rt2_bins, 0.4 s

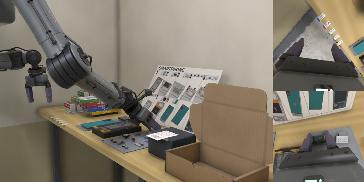R 582 -237 851, 74 -2 -67, -3 -100 0, 44. L 273 244 928, 12 3 -99, 59 -81 5, 94. Base. Camera -178 -1126 1180, 60 79 -15, 80 -60 0

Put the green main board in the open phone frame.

0 128 128 128 128 128 128 99 128 128 128 128 128 128 0 128 128 128
